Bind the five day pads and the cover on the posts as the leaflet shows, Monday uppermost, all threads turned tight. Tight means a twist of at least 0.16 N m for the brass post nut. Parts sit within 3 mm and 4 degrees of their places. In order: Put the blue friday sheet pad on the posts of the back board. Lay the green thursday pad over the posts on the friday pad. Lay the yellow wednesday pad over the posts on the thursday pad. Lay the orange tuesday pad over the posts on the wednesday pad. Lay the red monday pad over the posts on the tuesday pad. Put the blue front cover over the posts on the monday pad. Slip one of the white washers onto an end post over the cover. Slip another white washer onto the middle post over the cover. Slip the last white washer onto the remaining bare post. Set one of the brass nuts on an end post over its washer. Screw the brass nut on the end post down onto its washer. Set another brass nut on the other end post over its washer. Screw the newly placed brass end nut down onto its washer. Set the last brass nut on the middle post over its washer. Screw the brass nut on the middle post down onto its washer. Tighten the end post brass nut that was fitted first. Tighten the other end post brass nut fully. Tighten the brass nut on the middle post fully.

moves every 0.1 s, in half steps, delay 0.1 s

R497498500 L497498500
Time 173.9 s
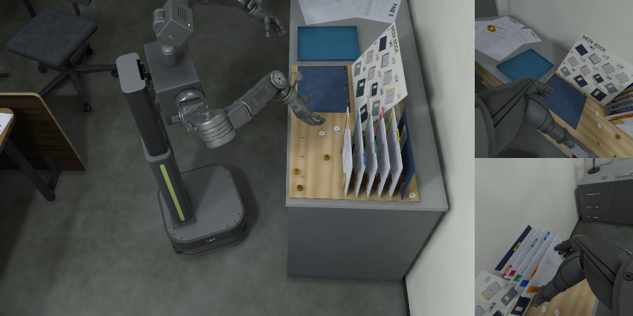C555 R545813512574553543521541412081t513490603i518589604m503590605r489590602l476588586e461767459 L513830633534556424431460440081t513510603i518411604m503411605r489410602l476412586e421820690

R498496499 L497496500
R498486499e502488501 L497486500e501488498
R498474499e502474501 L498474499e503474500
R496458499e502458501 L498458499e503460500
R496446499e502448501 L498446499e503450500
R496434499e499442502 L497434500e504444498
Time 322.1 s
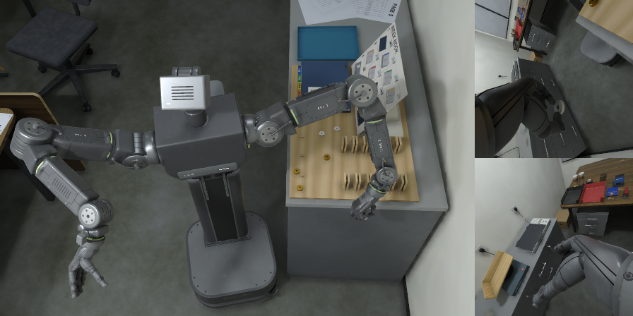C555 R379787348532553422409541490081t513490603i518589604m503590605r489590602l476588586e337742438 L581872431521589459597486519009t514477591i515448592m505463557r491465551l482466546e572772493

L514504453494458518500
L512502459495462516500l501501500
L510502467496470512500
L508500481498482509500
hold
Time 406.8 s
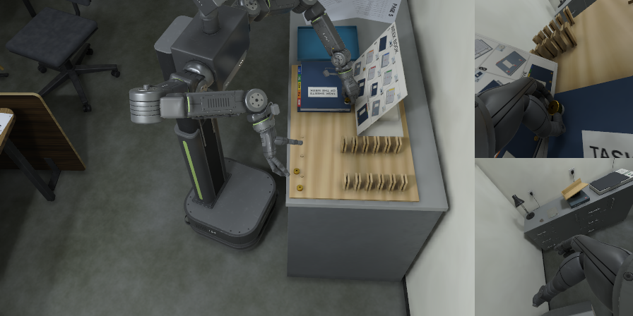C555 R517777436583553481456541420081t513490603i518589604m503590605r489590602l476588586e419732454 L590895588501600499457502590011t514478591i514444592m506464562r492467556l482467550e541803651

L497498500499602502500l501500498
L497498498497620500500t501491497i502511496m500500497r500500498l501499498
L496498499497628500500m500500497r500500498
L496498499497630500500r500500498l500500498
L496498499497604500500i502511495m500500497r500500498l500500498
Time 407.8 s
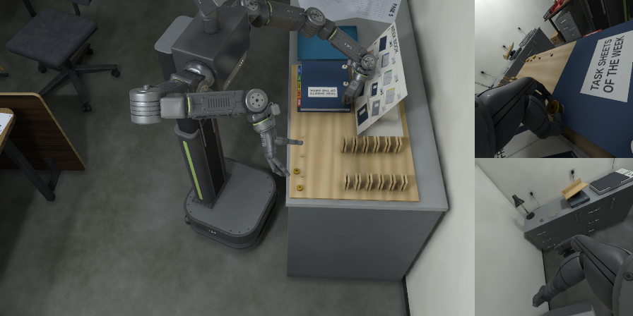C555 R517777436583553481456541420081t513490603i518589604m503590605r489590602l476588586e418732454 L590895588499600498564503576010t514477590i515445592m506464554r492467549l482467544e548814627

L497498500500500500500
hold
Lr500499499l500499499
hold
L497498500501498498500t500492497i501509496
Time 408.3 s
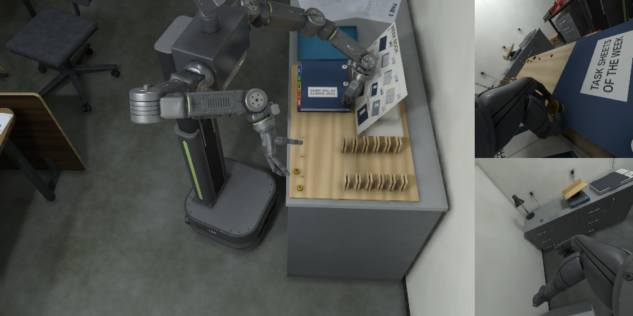C555 R517777436583553481456541420081t513490603i518589604m503590605r489590602l476588586e418732454 L590895588498600497565503576011t514477590i515445592m506463553r492465548l482465543e548814627

L497498500501486498500t500497499i500503499
L496498502503468500500t500501500i500499500r500501501l500501501
L498500503503436500500
L498500503501408498500t500502500i500498500
L499498502501388498500t500502500i500498500
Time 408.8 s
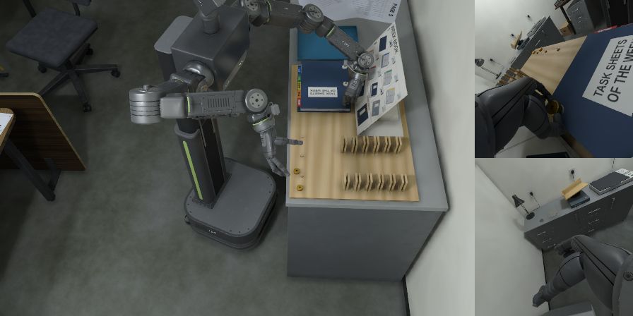C555 R517777436583553481456541420081t513490603i518589604m503590605r489590602l476588586e418732454 L590895588499600499547502588013t514479591i514444592m506463553r492466548l482466544e547814632

L498496503498382499500
L498496503498388499500i500498500m500500501
L499496502498398499500m500501505r500500502l501501503
L500496500497412498500t500499500e505450526
L498496499496440499500
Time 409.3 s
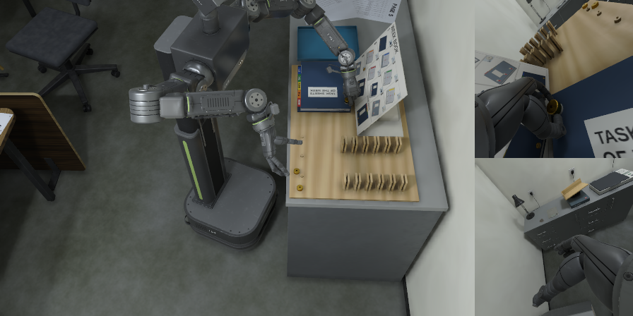C555 R517777436583553481456541420081t513490603i518589604m503590605r489590602l476588586e419732454 L590895589500600500471500596016t514480591i514441592m506463556r492466549l482466545e540808649

Lm500500503r500500502l500500503
Lm500500504
Lr500500502l500500503
Lr500500502
Li500501500m500500502r500500503
L498498499500502500500t501495500i501506500
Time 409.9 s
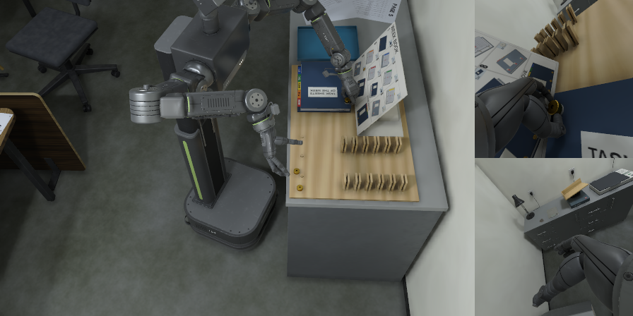C555 R517777436583553481456541420081t513490603i518589604m503590605r489590602l476588586e419732454 L590895588501600498453502588015t514479591i514441592m506464561r492466553l482467549e542803651

L498498499500504500500
L497498500501508498500i500506500
L497498500501512498500t500499499i500503498m500500499
L497500500501532498500t500494497i501506496m500500498r500500498l500500498
L497500500500564500500t501490495i502510494m500500497
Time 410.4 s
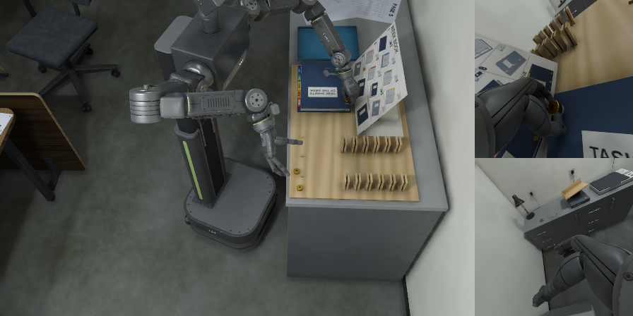C555 R517777436583553481456541420081t513490603i518589604m503590605r489590602l476588586e419732454 L590895588501600499456502590011t514478591i514444593m506464563r492466555l482467550e541803651

L497498500499592502500m500500497r500500497l501500498
L496498499497612500500t501490496i502511495m500500497l501500498
L496498499497624500500m500500497r500500498
L496498499497630500500t500490496r500500498l500500498
L496496499497618500500m500500497r500500498l500500498
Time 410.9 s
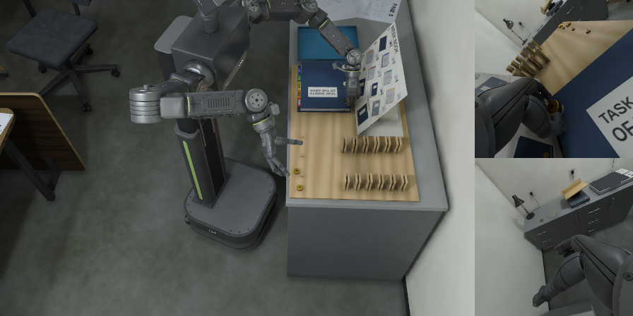C555 R517777436583553481456541420081t513490603i518589604m503590605r489590602l476588586e419732454 L590895588500600499516501599010t515477590i514444592m506464558r492466552l483467547e543811643

L496496499499582502500
L496496499500542500500m500500497r499500498l500500498
hold
hold
Lm500499499r500499499l500499499
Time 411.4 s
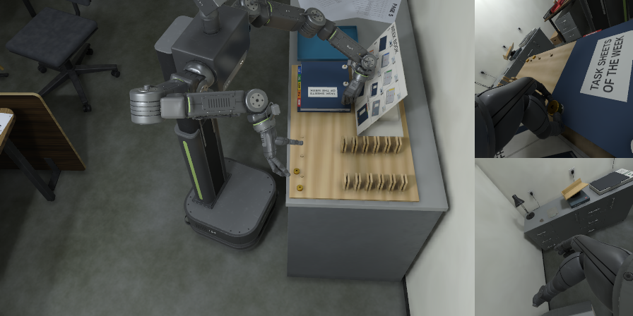C555 R517777436583553481456541420081t513490603i518589604m503590605r489590602l476588586e418732454 L590895588498600497565503576010t514477590i515445592m506464554r492466549l482467544e548814627

Lt501491496i502510495
L496498502501488498500t501496498i501504498
L496498502501472498500t500501500i500499500m500501501r500501501l500501501
L498498503501442498500
L498498503501412498500t500502500i500498500
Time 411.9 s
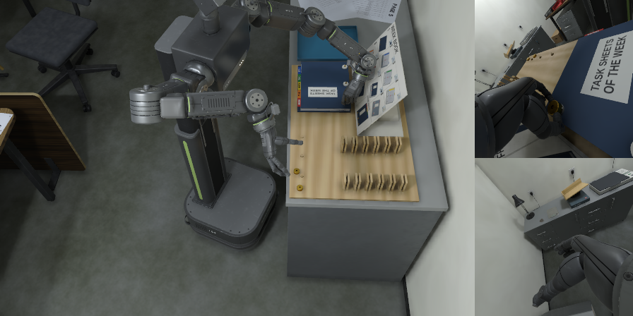C555 R517777436583553481456541420081t513490603i518589604m503590605r489590602l476588586e418732454 L590895588499600498561502579011t514477590i515444592m506463553r492466548l482466543e548814629

L499498502500390500500t500502500i500498500
L499498502500380500500
L499498502500386500500i499498500m500500501
L499496502498398499500i499499500m500500504r500500502l501500501
L499496502497410498500m500500505r500499504
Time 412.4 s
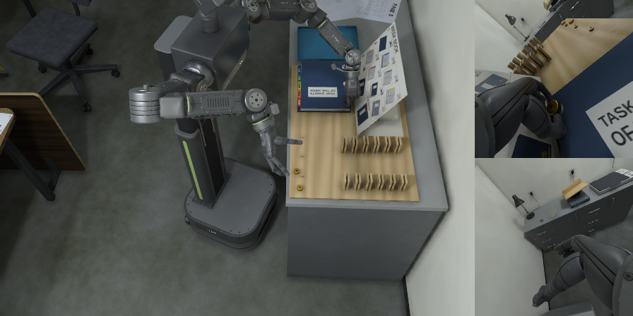C555 R517777436583553481456541420081t513490603i518589604m503590605r489590602l476588586e419732454 L590895588500600500495500600015t514480591i515442592m506464554r492467549l482467544e541810647

L497494500497434498500m500500505l500500503e512454514
Lm500500504r500500502l500500503
L496496499496484499500r500500502
L496498499497496500500m500499502l500500502
Lr500500502
